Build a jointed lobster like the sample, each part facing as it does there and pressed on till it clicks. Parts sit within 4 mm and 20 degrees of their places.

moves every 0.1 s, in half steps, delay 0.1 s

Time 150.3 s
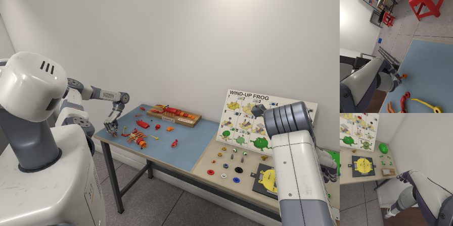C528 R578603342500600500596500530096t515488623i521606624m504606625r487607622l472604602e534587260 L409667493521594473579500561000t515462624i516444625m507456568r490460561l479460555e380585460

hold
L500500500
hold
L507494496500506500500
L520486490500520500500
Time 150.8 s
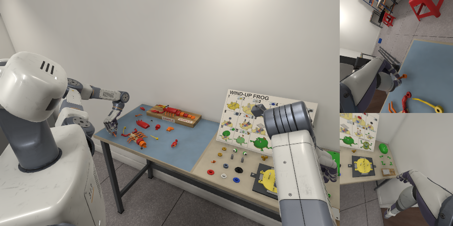C528 R578603342500600500596500530096t515488623i521606624m504606625r487607622l472604602e534587260 L410666493520594473580500560000t515462624i516444625m507456567r490459559l478459553e380585460

L541484482500538500500
L557490475500556500500
L570496467500568500500
L575500466500576500500
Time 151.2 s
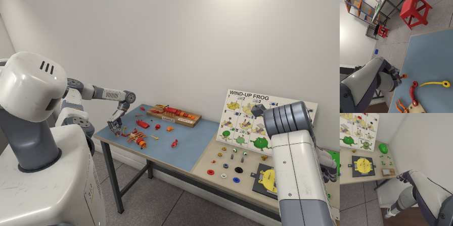C528 R578603342500600500596500530096t515488623i521606624m504606625r487607622l472604602e534587260 L420664487509594467596500526000t515462624i516444625m507456567r490459559l478459553e383586462

L579500463500578500500
L577500463500578500500
L573500464500572500500t501494498i500505499m500500499r500499500
L563502467500564500500
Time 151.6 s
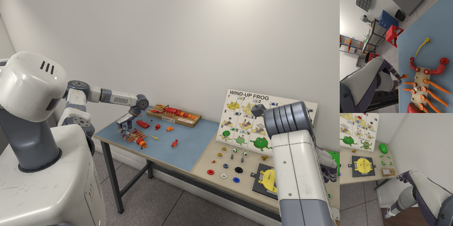C528 R578603342500600500596500530096t515488623i521606624m504606625r487607622l472604602e534587260 L434664480492594467597500477000t515462624i516444625m507456567r490459559l478459553e389590465

L550506473500550500500
L538514481499538498500
L524516489499524498500
L513510494500512500500
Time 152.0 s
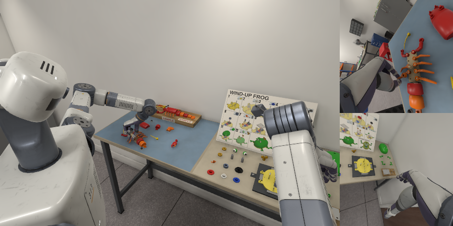C528 R578603342500600500596500530096t515488623i521606624m504606625r487607622l472604602e534587260 L440666477485594469590500456000t515461624i516444626m507456566r490458559l479459553e394593466

hold
L500500500
hold
L500500500500502500500
L499502498504512505500
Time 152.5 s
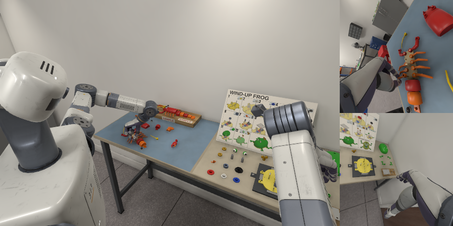C528 R578603342500600500596500530096t515488623i521606624m504606625r487607622l472604602e534587260 L440666477484594470589500454000t515461624i516444626m507456566r490458559l479459553e394594466

L501502496505520509500
L501504496505518509500
L501504498
L498506501
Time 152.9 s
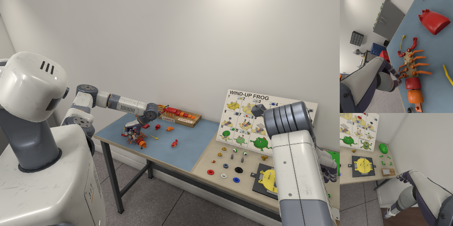C528 R578603342500600500596500530096t515488623i521606624m504606625r487607622l472604602e534587260 L440667476477594474584506446000t515461624i516444626m507456566r490458559l479459553e396595467

L498506501
L501506502
hold
L501504502
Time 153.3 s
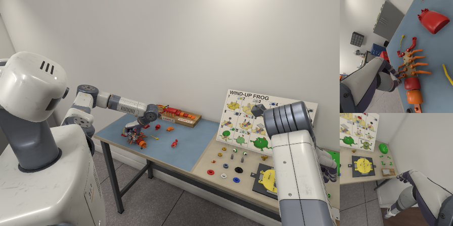C528 R578603342500600500596500530096t515488623i521606624m504606625r487607622l472604602e534587260 L440668477477594474584506446000t515461624i516444626m507456566r490458559l479459553e396595467

hold
L500502500
hold
hold
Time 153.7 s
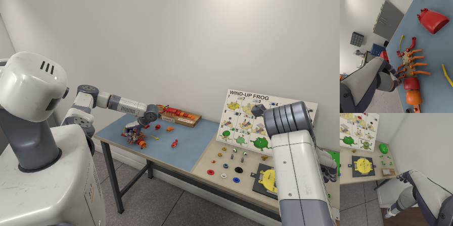C528 R578603342500600500596500530096t515488623i521606624m504606625r487607622l472604602e534587260 L440668477477594474584506446000t515461624i516444626m507456566r490458559l479459553e396595467

Lt501498499i501503499
L500502500t499500500i500501500
Lt500502500i500498500
Lt500502500i499497500
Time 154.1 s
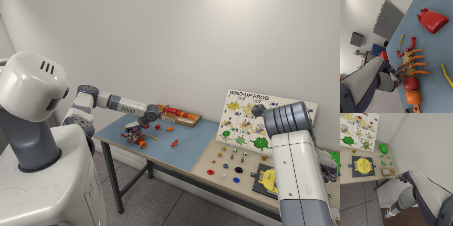C528 R578603342500600500596500530096t515488623i521606624m504606625r487607622l472604602e534587260 L440669477477594474584506446000t515463624i516443626m507456566r490458559l479459553e396596467

hold
Lt500501500
Lt500501500m500500502r500500501l500501501
Li500499500
L500496500
L500490500i500499500
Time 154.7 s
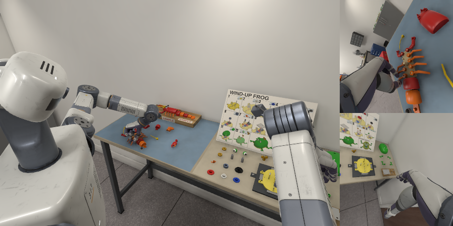C528 R578603342500600500596500530096t515488623i521606624m504606625r487607622l472604602e534587260 L440668477477594474584506446001t515465624i516441625m507456568r490458560l478460554e396595467

L500484500t500502500i499497500r500501501l500500501
L498482501t500503500m500501503r500501503l501501502
L500484500501506498500i500498500m500501504r500501504l501501503
L502490499506522486500r500501504l501501503
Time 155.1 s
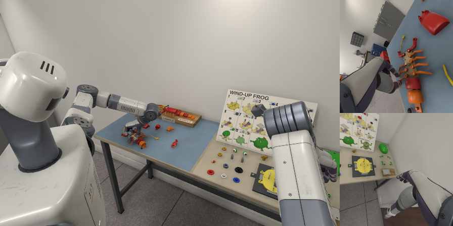C528 R578603342500600500596500530096t515488623i521606624m504606625r487607622l472604602e534587260 L440666477477594474584506446004t515467624i515439625m507456570r490459562l479460556e395594467

L504496499512540476500m499500502r500500502l500500502
L504498499514552469500m499500502r500500502l500500502e458420479
L504498499511554468500m500500502
L506498500508556464500
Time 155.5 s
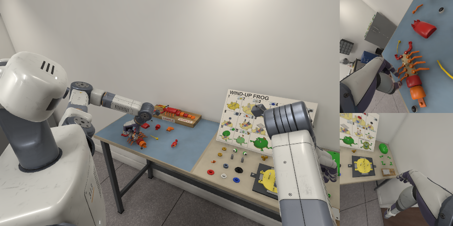C528 R578603342500600500596500530096t515488623i521606624m504606625r487607622l472604602e534587260 L441665477486598485570499428005t515467624i516438625m506457573r490460565l479461559e388584464

L506496500506558463500
L504498501500550465500
L503498503498548465500
L504500505494548464500
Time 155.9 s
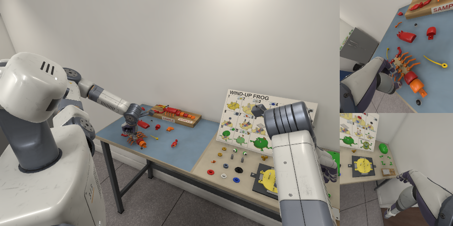C528 R578603342500600500596500530096t515488623i521606624m504606625r487607622l472604602e534587260 L443665477507599489534487407005t515468624i516438625m507457574r490460566l479461559e379568456

L503500503493544469500
L501500502496528480500
hold
hold
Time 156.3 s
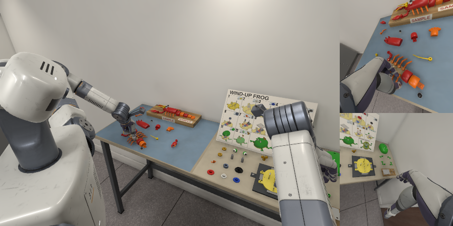C528 R578603341500600500596500530096t515488623i521606624m504606625r487607622l472604602e534587260 L443665478518597483512481403005t515468624i516438625m507457574r490460566l479461559e373562450

hold
L501508502
L502518501
L502524501
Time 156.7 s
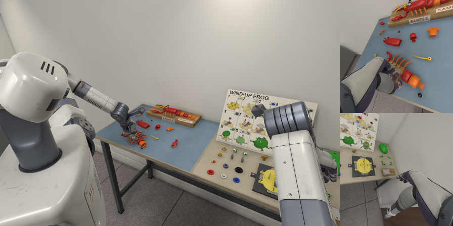C528 R578603342500600500596500530096t515488623i521606624m504606625r487607622l472604602e534587260 L443666478518597483512481403005t515468624i516438625m507457574r490460566l479461559e374563450

L501522502
L500516500498500501500
hold
Li499495502
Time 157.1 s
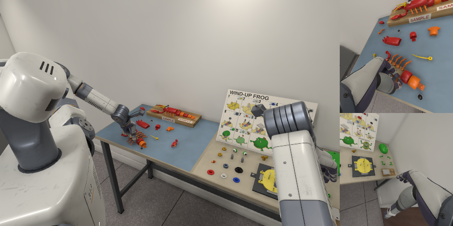C528 R578603341500600500596500530096t515488623i521606624m504606625r487607622l472604602e534587260 L444668478518597484512482402003t515468624i516442624m507457574r490460566l479461559e375564451

Li498494502
Li498493502
L500516494i498492502
L501520496i498491502
L501522496
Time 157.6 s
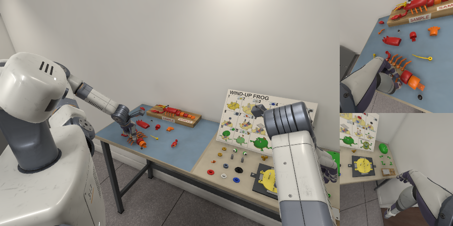C528 R578603341500600500596500530096t515488623i521606624m504606625r487607622l472604602e534587260 L444668478518597484512482402003t515468624i516442624m507457574r490460566l479461559e375564451

Li498490503
L500512494i498489503
L500500494i498487503
L501490496i498487503
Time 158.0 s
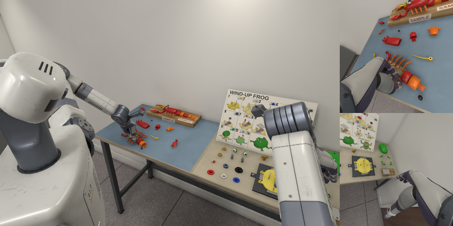C528 R578603341500600500596500530096t515488623i521606624m504606625r487607622l472604602e534587260 L444668478518597484512482402003t515468624i516441625m507457574r490460566l479461559e374564451

L499486498
L498488501
L500492500i500503499
Li501507498
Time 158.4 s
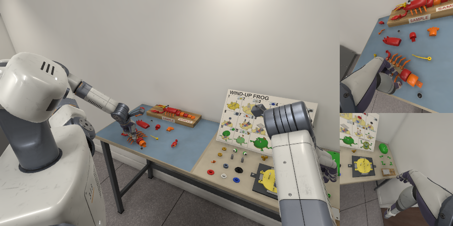C528 R578603342500600500596500530096t515488623i521606624m504606625r487607622l472604602e534587260 L444666478518597483512480403009t515468624i514430627m507457574r490460566l479461559e374562450

Li501507498
hold
Li500502500
L500496500
L499490504t500503500i500498500
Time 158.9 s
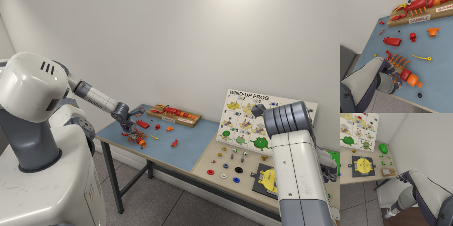C528 R578603342500600500596500530096t515488623i521606624m504606625r487607622l472604602e534587260 L444665478518597483512480403005t515468624i515438625m507457574r490460566l479461559e374562450

L496482528502498501500
L490480559503494503500
L484484596506492507500
L480490625507490508500
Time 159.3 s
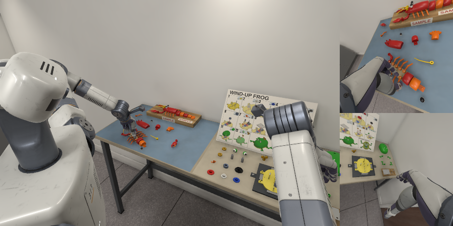C528 R578603341500600500596500530096t515488623i521606624m504606625r487607622l472604602e534587260 L443662485517597484515482403009t515471624i515436625m507457574r490460566l479461559e374561450

L477496642509490510500
L476500648509490510500
L476500648509490510500
L476500647510488512500
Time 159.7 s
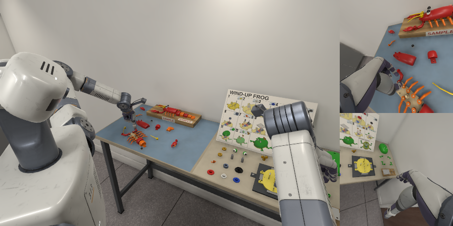C528 R578603342500600500596500530096t515488623i521606624m504606625r487607622l472604602e534587260 L439661511512599490522488403009t515471624i515436625m507457574r490460566l479461559e379567455

L476502647510488512500
L478504646510488512500
L479504635507490510500
L480506618507490510500
